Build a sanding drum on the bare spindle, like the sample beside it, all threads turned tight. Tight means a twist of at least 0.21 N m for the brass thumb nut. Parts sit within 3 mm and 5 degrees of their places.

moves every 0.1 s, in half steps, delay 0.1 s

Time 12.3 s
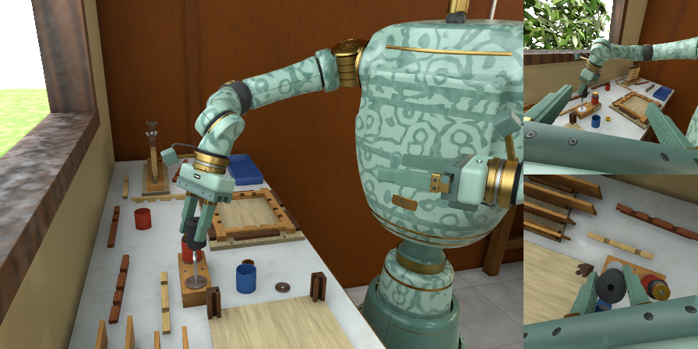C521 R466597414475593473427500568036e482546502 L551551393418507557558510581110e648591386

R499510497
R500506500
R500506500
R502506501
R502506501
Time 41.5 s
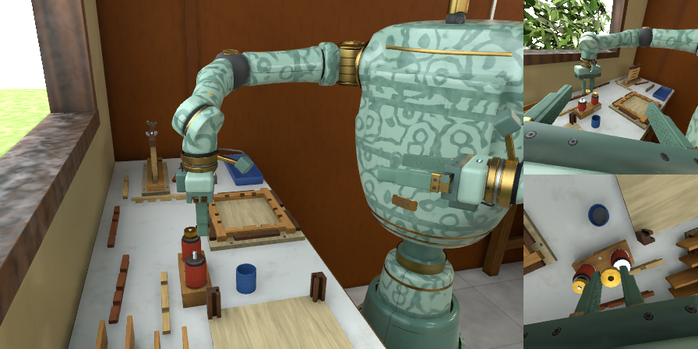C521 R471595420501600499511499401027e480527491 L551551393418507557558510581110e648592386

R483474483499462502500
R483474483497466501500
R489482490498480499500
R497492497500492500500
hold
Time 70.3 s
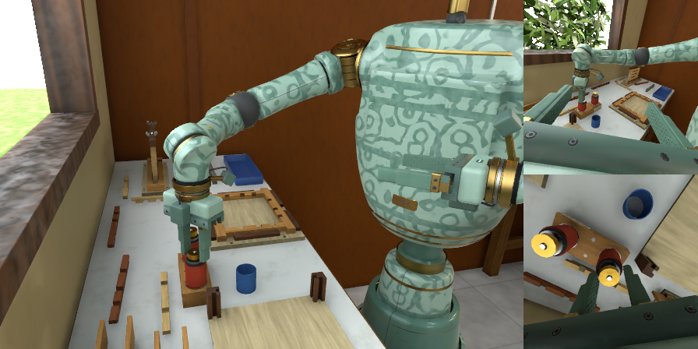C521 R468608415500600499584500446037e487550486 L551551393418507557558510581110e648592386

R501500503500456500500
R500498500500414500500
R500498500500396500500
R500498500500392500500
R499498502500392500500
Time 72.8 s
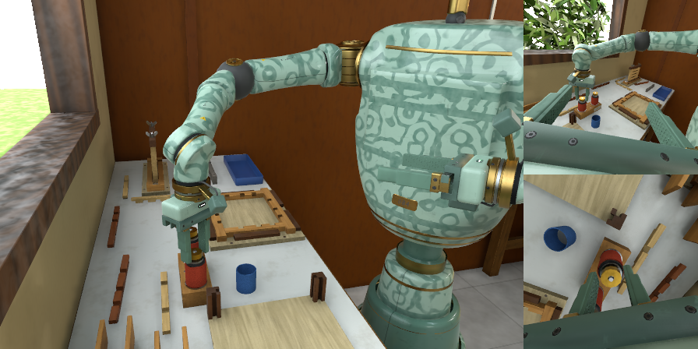C521 R468608416500600500450500414037e483531483 L551551393418507557558510581110e648592386

R499498502500392500500
R502500501500392500500
R500500500499400502500
R502500501500438500500
R502498501500478500500
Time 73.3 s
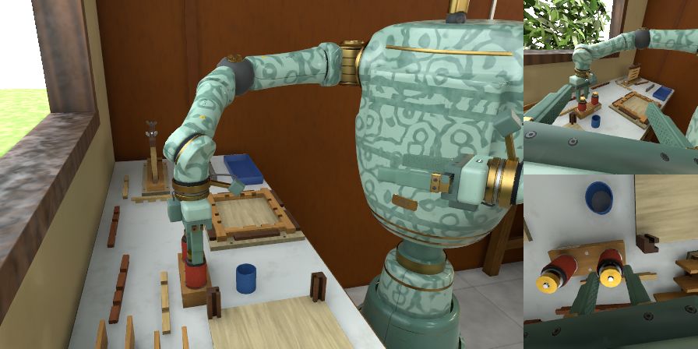C521 R468608416500600499542499409037e483529483 L551551393418507557558510581110e648592386

hold
hold
R499500502500500500463
hold
hold
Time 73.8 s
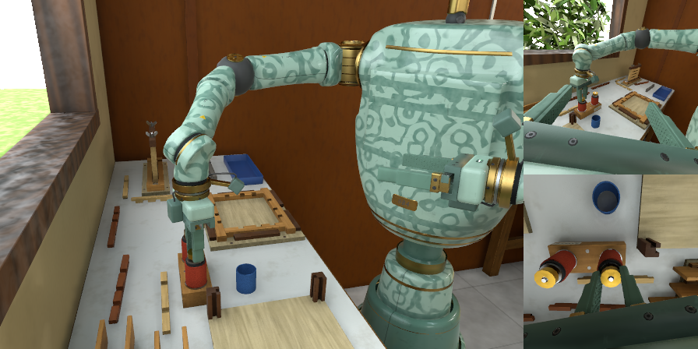C521 R468608416500600499546499411027e483529483 L551551393418507557558510581110e648592386

hold
R500498500500508500500
R500500500500544500500
R500500500500582500500
R500502500500600500500e500516506
R499502502500604500500
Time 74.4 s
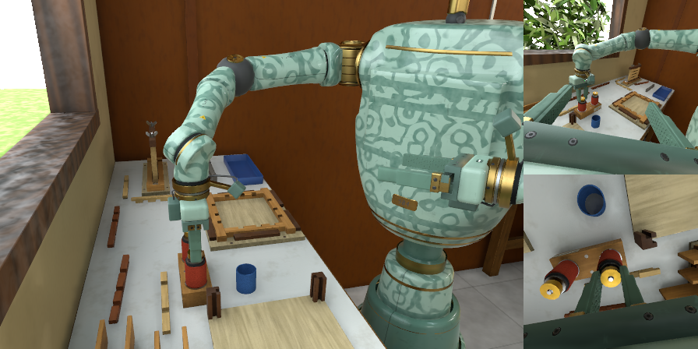C521 R468608416500600499515499401027e483529483 L551551394418507557558510581110e648592386

R499502502501602498500
R499502502501602498500
R499502502502602501500
R499502502503604499500
R499502502501604498500
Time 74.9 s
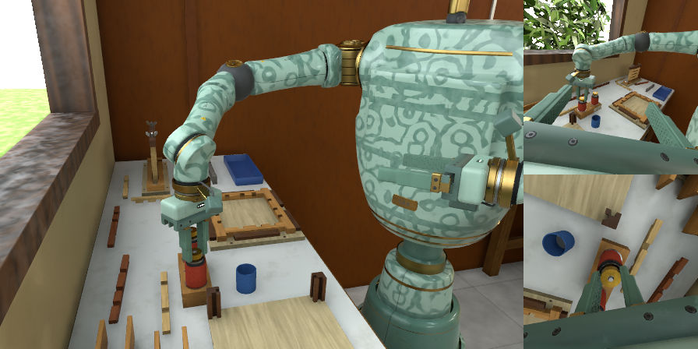C521 R468608415500600499427499432027e483532484 L551551393418507557558510581110e648592386

R501502503500602500500
R501502503500602500500
R501502503501602498500
R501502503501604498500
R502502501501602498500
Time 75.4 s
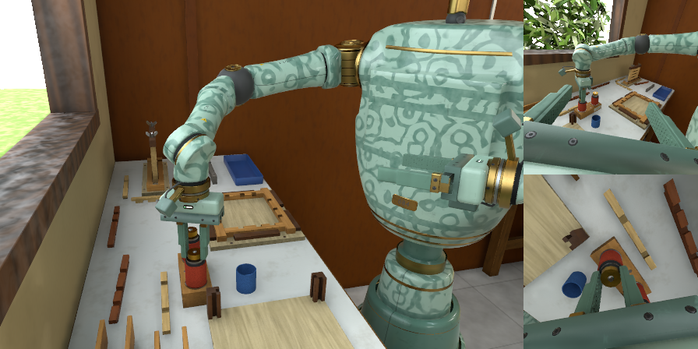C521 R467608416500600499403500522027e483535485 L551551393418507557558510581110e648592386

R502502501501598498500
R502502501501596498500
R502502501501594498500
R502502501501592498500
R502502501501592498500
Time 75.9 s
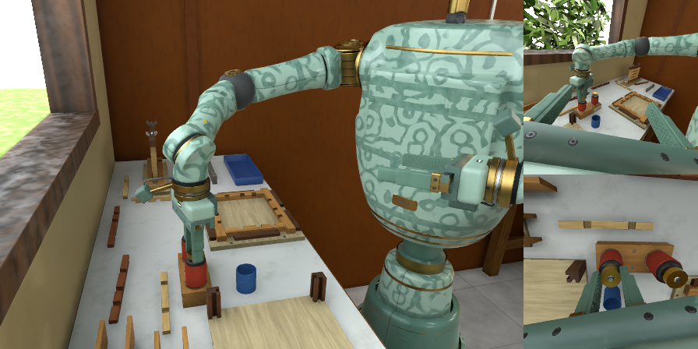C521 R467608416500600499459501591027e484538485 L551551394418507557558510581110e648592386

R502502501500592500500
R502500501500594500500e503520503
R502500501501592498500
R502500501501594498500
R503498499500594500500
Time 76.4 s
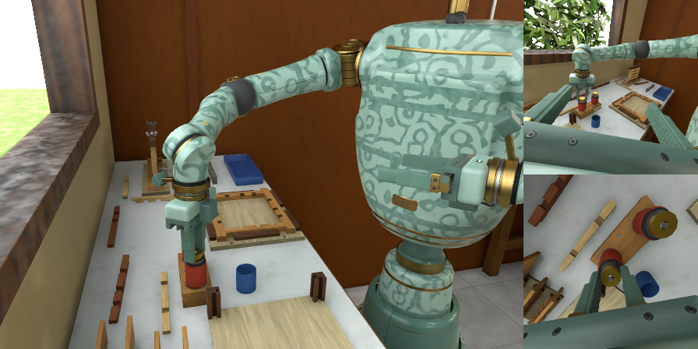C521 R467608416500600499543500590029e484542486 L551551393418507557558510581110e648592386

R503498499500594500500
R500498500500594500500
R500498500500594500500
R502498501500592500500
R500500500501594498500
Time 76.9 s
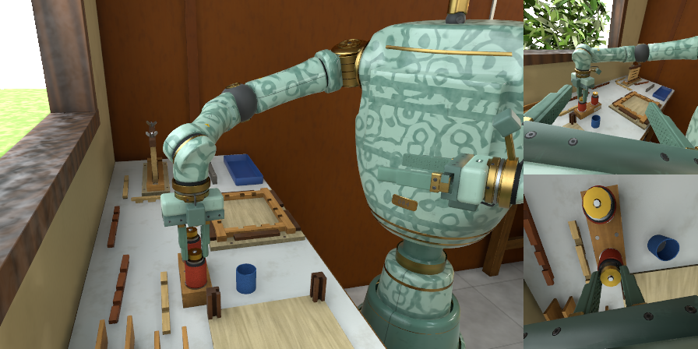C521 R467608416500600499597501524029e485546486 L551551394418507557558510581110e648592386

R500500500501588498500
R502500501500554500500
R502500501500520500500
hold
hold
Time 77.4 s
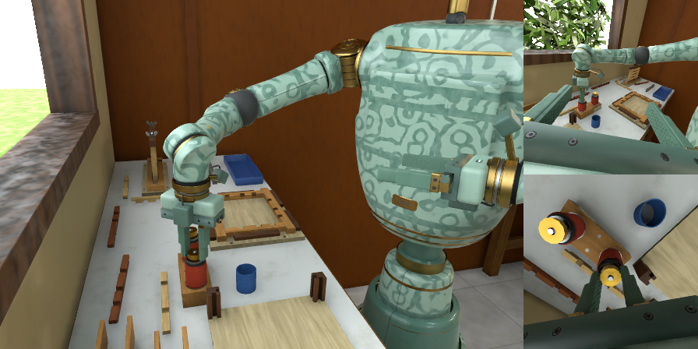C521 R467608416500600499594500466028e486548486 L551551393418507557558510581110e648592386

R502500501501500498522
hold
hold
hold
R501484503
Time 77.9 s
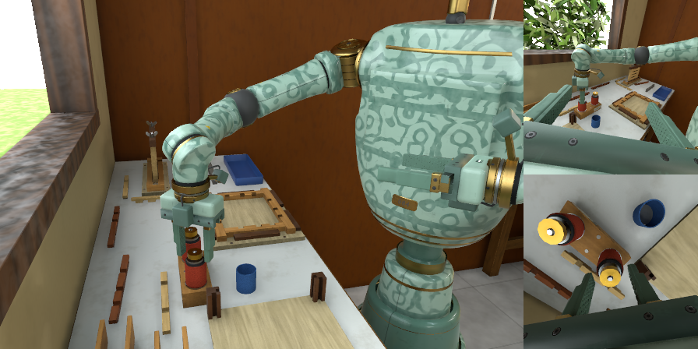C521 R468608416500600499594499466050e486548486 L551551393418507557558510581110e648592386

R503458503
R504440506496500505500
R509438510490500509500
R513438516484500513500
R516440519480500520500
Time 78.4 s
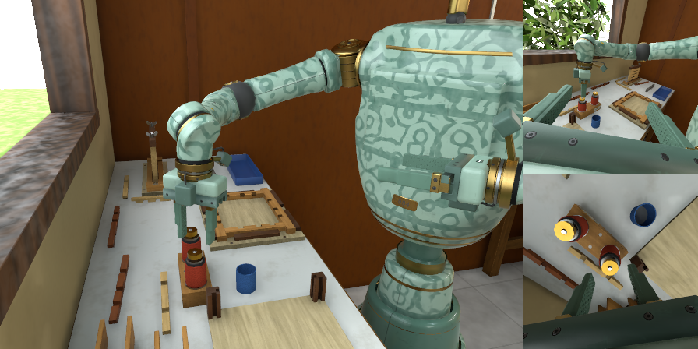C521 R469597417497600496594502466050e483544491 L551551393418507557558510581110e648592386

R518444520477500521500
R517450517480500518500
R513464511487500512500
R507484505
hold
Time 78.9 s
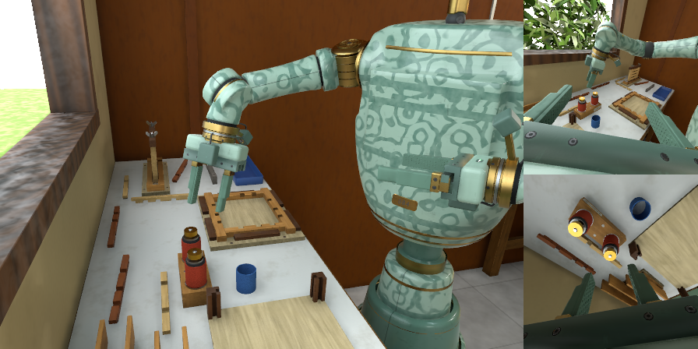C521 R473583421480595478593511465050e480542505 L551551394418507557558510581110e648592386

hold
hold
hold
hold
hold
